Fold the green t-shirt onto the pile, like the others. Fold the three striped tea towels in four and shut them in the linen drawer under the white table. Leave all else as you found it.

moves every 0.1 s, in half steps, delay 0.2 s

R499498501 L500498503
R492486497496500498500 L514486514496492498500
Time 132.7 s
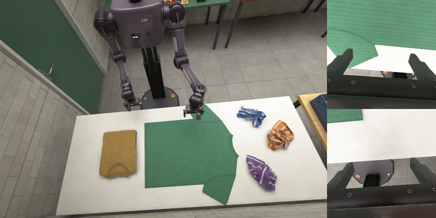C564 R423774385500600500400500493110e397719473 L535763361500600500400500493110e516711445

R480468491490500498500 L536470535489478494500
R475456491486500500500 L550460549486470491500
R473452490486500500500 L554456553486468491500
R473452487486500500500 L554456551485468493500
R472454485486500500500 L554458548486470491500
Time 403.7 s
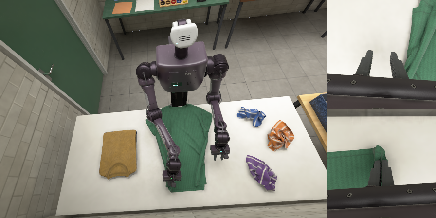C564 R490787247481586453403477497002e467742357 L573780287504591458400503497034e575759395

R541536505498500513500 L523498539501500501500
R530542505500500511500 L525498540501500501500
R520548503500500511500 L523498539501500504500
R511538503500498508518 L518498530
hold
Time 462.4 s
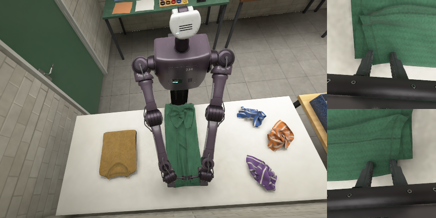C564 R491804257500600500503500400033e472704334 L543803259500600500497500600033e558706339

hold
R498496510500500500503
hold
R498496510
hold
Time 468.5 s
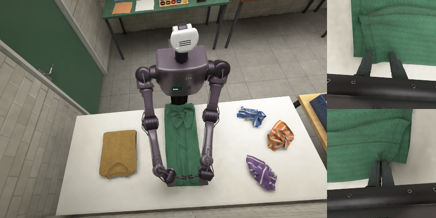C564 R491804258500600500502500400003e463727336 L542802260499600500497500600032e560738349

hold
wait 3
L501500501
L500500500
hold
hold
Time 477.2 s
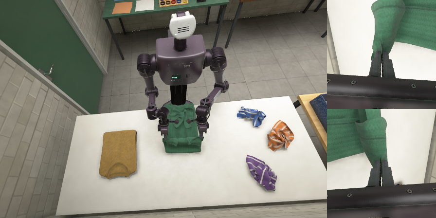C564 R484769319501585447503447415003e458760415 L546770321502585448498552585002e593757418

R501462501e503464497 L501462501e497466497
R500450503e514460497 L499452501e496462496
R499450501e513460499 L499450501e496460496
R500456503e503460497 L500456503e497460497
R499460501e496460496 L500460503e499460499
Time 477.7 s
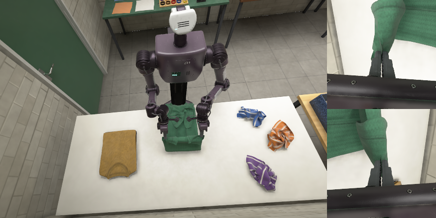C564 R484760319502585447503447415003e461754415 L546761321502585448498553585002e593750418

R499466501e486460497 L500466503e500460500
R499478501e473466495 L501478501e500466503
hold
L499500501
hold
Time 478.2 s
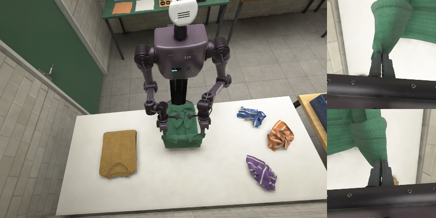C564 R484751319501585447503447415003e458743415 L546752321502585448498552585002e593739419

hold
L500496503
B498500500
B489500500
B474500500
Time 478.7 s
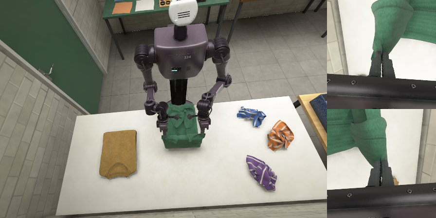C564 R484752319501585447503447415003e458743415 L546753321502585448498552585002e593739419

B460500500
B450500500
B446500500
B448500501
B455500501
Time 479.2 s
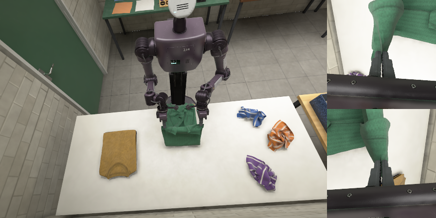C564 R484751339501585447503447415003e458743432 L545752341502585447498553585002e594739435

B467500500
B483500500
hold
hold
hold
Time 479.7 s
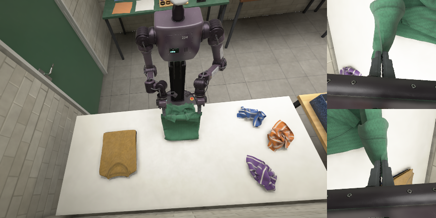C564 R483751358501584446503446416003e457743452 L545752360502585447498553585002e592739456

hold
hold
hold
hold
hold
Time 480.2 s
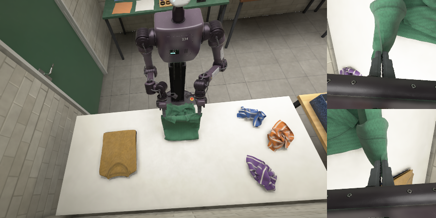C564 R483751356502585447503447415003e457743452 L545753359502585447498553585002e593739456

hold
hold
hold
hold
hold
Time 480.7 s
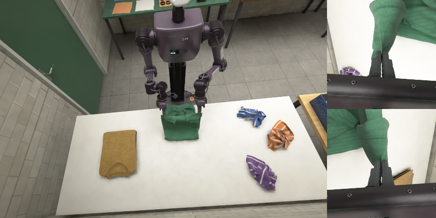C564 R483752356501585447503447415003e457743452 L545753358502585448498552585002e592739456

hold
hold
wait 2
Le507496487
Le515494481
Le513492479
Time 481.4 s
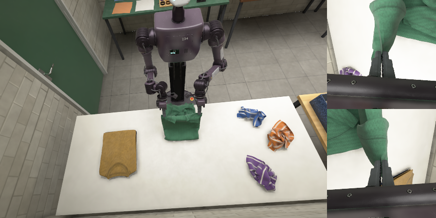C564 R483752356501585447503447415003e457743452 L545753359502585448498552585002e592739456

Le510492476
Le509494475
Le508494473
Le506492472
Le505490470
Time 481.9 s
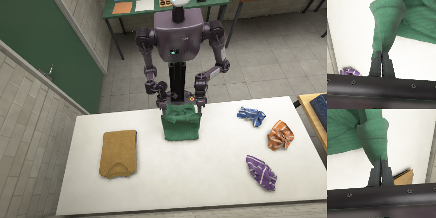C564 R483752356501585447503447415003e457743452 L545753359502585448498552585002e596737451

Le505490468
Le505488465
R500506511497500500500 L500506511497500500500
R500516523492500500500 L498516524493500498500
R499522531490500498500 L497522531490500498500
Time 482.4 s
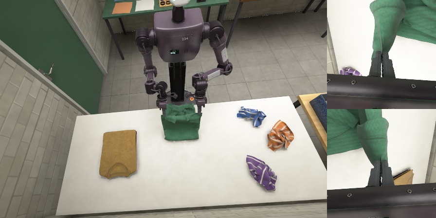C564 R483752356501585447503447415003e457743452 L545753359502585447498553585002e598734443

R499524531490500498500 L497522531492500500500
R504524530492498500500 L497522531492500500500
R502526528493498498500e370408434 L498524527492500500500e489512546
R502526528494498497500e388394430 L499522525490500501500e482514556
R499524528494500497500 L499518525492498500500e490508551
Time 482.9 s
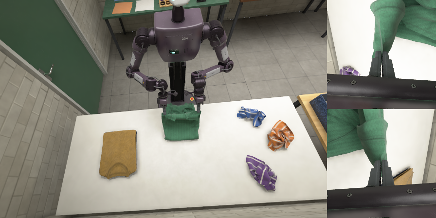C564 R483757363501580440503440420003e419732445 L545758365502582442498558582002e602735451

R499518525494500500500 L500516523493500498500e498502541
R500516523494500500500 L500516520494500500500
R501516521496498498500 L500514520493500501500
R500516520496500498500 L500514520493500501500
R502518523494500500500 L501514521494500500500
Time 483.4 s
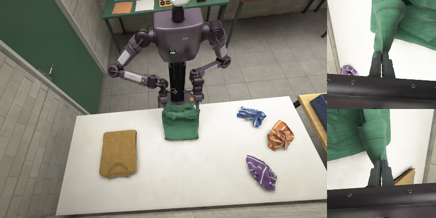C564 R483763369501577436503436423003e399707429 L544764371502577437498563577002e600736464

R500518523494500500500 L501514521494500500500
R500518523494500500500 L500514520493500501500
R498520524496500501500 L498514521494500500500
R497520523496500501500 L500514520493500498500
R497520525494500500500 L501516521493500498500
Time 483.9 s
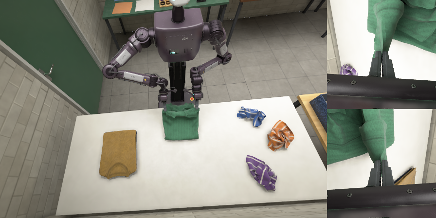C564 R484768375503573432502432427003e401689411 L544769377502573432497568573002e602735472

R497520523493500501500 L501518521493500501500
R500524523494500503500e569478451 L500522520493500501500
R500524523496502501500e560494462 L500522520494500500500
R498522521494502500500e553508474 L500522523494500500500
R495532532492502500500e563534479 L498530530490502498500
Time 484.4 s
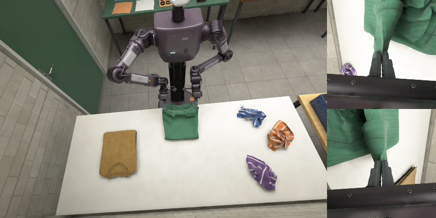C564 R483773380503569428502428431003e420677393 L544773382502569428498572569002e605732476

R498542538487500501500e567564489 L499542537487500498500
R500548544487500501500e555582500 L499548542486500500500
R500548544487500501500e539586515 L500548544486500500500
R499546542484502501500e532586525 L499544542484500501500
R499542542483502500500e529582530 L498540541483500500500
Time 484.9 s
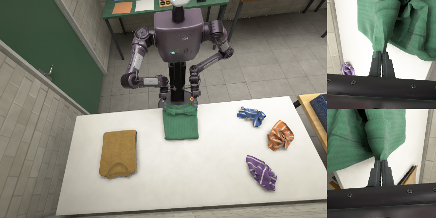C564 R483784389503562421502421438003e438688388 L544784390502562421498579562002e606730482

R498540541482500498500e526578536 L496540540482500498500
R501536538482498498500e522572540 L498538538483500500500
R499522525 L499522525489500500500
R500506511497500500500
hold
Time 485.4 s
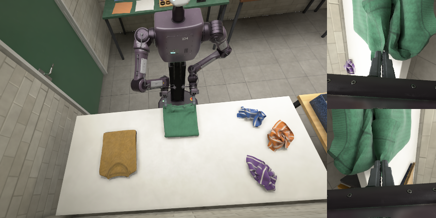C564 R483796400503548412501412452003e446711397 L543796401502548412498588548002e603730486

hold
hold
hold
L500500503
hold
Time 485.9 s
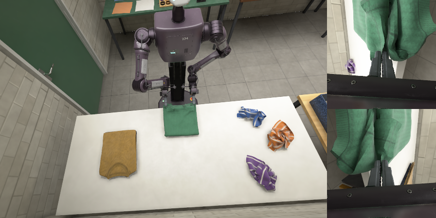C564 R483797401503547412501412453003e446712398 L543797402502547412499588547002e603730487

hold
hold
hold
R500500503500500500518 L499498501500500500518
hold
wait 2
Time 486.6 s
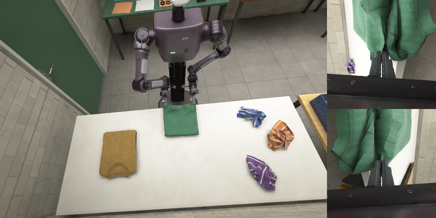C564 R483797401503547412501412453003e446712398 L543797402502547412499588547002e603730487

hold
hold
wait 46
B499500500
B491500500
B478500500
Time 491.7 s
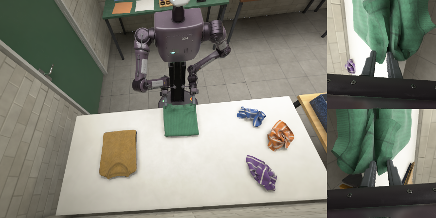C564 R483797401503547412501412453021e446712398 L543797402502547412499588547020e602730487

B464500500
B452500500
B445500500
B442500500
B444500500
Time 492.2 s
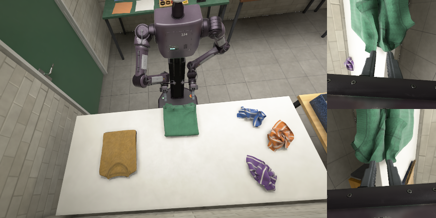C564 R482797415503547412501412453021e445713413 L543797417502547412499588547020e602730502

B450500500
B459500500
B471500500
B486500500
hold
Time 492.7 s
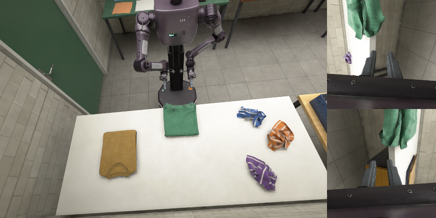C564 R481797445503547412501412453021e445712442 L542797447502547412499588547020e601731530

hold
hold
hold
hold
hold
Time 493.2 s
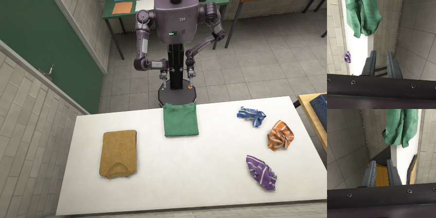C564 R481797447503548412501412452021e444712445 L542797448502547412499588547020e601731534

hold
hold
hold
hold
hold
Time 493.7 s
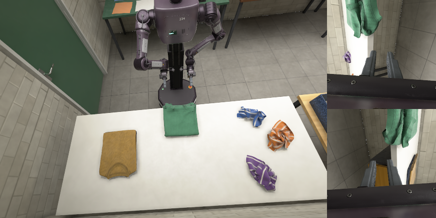C564 R481797448503547412501412453021e444712445 L542797450502547412499588547020e601730534

R501502504501502501500
R501510504506504503500
R503516506510504504500
R507522507514506506500
R510528507517508506500
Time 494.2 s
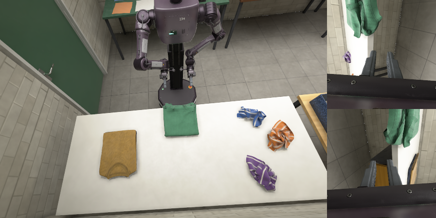C564 R482798448501549413501413451021e444713446 L542797450502547412499588547020e601730534

R514532509523508506500e493504504
R520536512525508506500e491504505
R527540513530508505500e487508510
R535542513535504502500e484510512
R542540512537502498500e481510512
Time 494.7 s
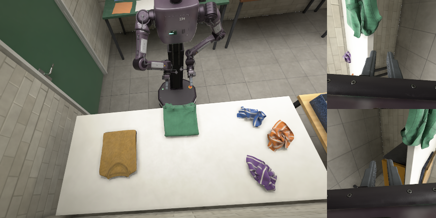C564 R485807450491564424503424436021e442715448 L542797450502547412499588547020e601730534

R552538508538500494500e478510515
R562532504538496488500e480510517
R572526494537490481500e477510516
R580516482534486475500e474510519
R583504468528484468500e474510522
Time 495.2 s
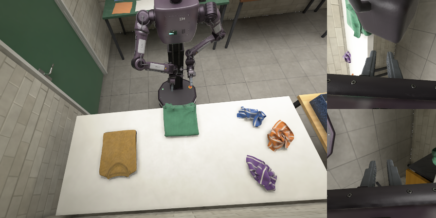C564 R498818453493587451500451413021e436719453 L542797449502547412499588547020e601730534

R586494454522486459500e471510525
R586484445514490451500e472514532
R580478442508502442500e471520542
R569474442504516435500e473528553
R549470439499528432500e475532563
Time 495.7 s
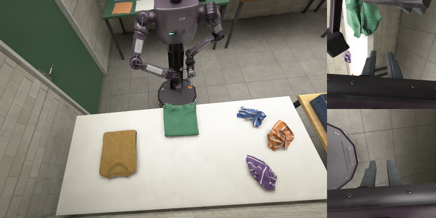C564 R519819444523594473500473404021e430722460 L542797449502547412499588547020e601730534

R523466431490534432500e477532572
R501458429480532436500e486532577
R493446438466524450500e500534583
R504436455454516467500e518536585
R518436472449512482500e534536581
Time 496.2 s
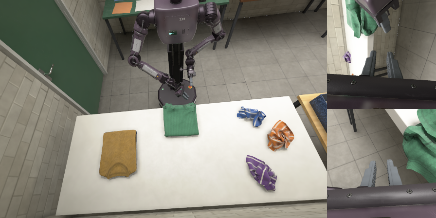C564 R533812426567564462466480408021e424731478 L542797449502547412499588547020e601731534

R519442482451512498500e544532577
R509450486455514508500e545526576
R490460484459516512500e545520573
R472474485461520518500e542514570
R456484486466524522500e541508569
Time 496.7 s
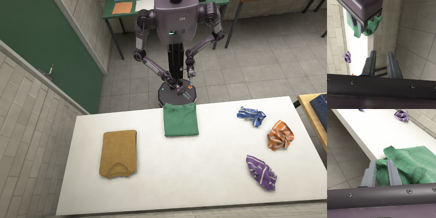C564 R535795415570527434450452428021e432740499 L542797450502547412499588547020e601730534

R444494490471526528500e541502569
R436502497475528532500e538498566
R429510504479528534500e537494562
R425516511484526535500e533490557
R423520515488524537500e531488553
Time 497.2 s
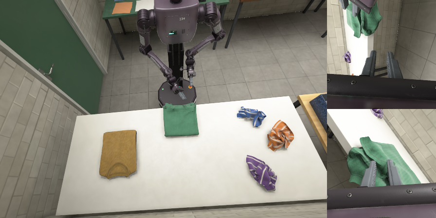C564 R522791412546515413454420462021e443741518 L542797449502547412499588547020e601731534

R425522520492522535500e530488549
R429522524495520532500e527486543
R434522527497518531500e525486537
R440520527498516530500e521488533
R447518526501514527500e518488527
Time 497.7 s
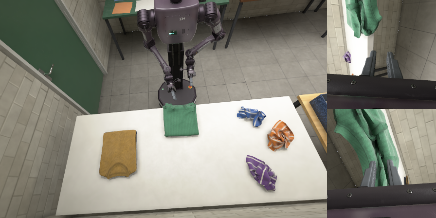C564 R504796415523516404475406478021e451738533 L542797449502547412499588547020e601730534

R457514525501512521500e515488522
R466512522501508516500e511490517
R473508515503506511500e508494514
R486504508501504507500
hold
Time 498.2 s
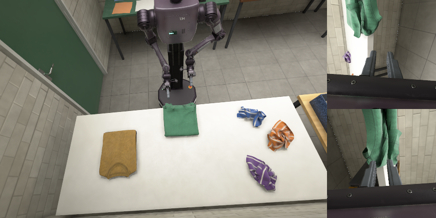C564 R488801423505520402498402480021e456735540 L542797450502547412499588547020e601730534

R499500501
hold
hold
R500500500500500500518 L498508469489500500519
R500502497497500500537 L499516435477500500537
L497516422473500498500
